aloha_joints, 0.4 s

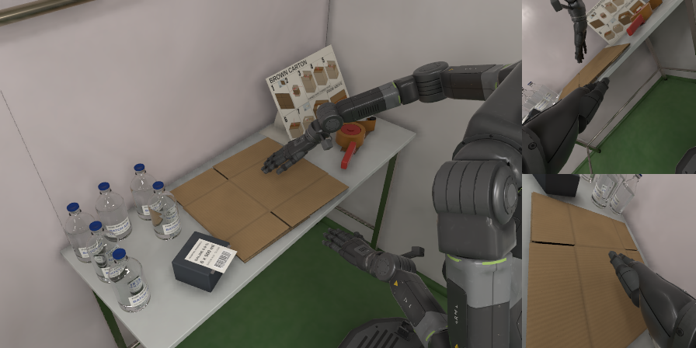R joints 65 25 -91 68 67 -37 9, 556 -78 821, -5 -4 -100, 76 65 -6, 30, tips 55 104 74, 27 145 95, 4 153 102, -17 145 97, -39 120 88. L joints -26 18 -34 112 -29 -30 35, 254 62 741, 26 -10 -96, -89 35 -28, 29, tips 55 -104 74, 26 -141 100, 5 -154 102, -18 -145 97, -39 -122 85. Torso joints 379. Base. Camera -63 798 1705, 51 -58 -64, -76 -65 -2
[-0.461, 0.322, -0.598, 1.947, -0.502, -0.530, 0.605, 0.30, 0.055, -0.104, 0.074, 0.026, -0.141, 0.100, 0.005, -0.154, 0.102, -0.018, -0.145, 0.097, -0.039, -0.122, 0.085, 1.126, 0.431, -1.591, 1.180, 1.177, -0.650, 0.153, 0.31, 0.055, 0.104, 0.074, 0.027, 0.145, 0.095, 0.004, 0.153, 0.102, -0.017, 0.145, 0.097, -0.039, 0.120, 0.088, 0.379, 0.000, 0.000, 0.000]

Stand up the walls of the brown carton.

[-0.462, 0.323, -0.598, 1.950, -0.501, -0.532, 0.605, 0.30, 0.055, -0.104, 0.075, 0.027, -0.144, 0.096, 0.005, -0.153, 0.102, -0.017, -0.144, 0.098, -0.039, -0.122, 0.086, 1.054, 0.369, -1.617, 1.035, 1.212, -0.549, 0.069, 0.32, 0.055, 0.104, 0.074, 0.027, 0.145, 0.095, 0.004, 0.153, 0.102, -0.017, 0.145, 0.097, -0.039, 0.123, 0.085, 0.379, 0.000, 0.000, 0.000]
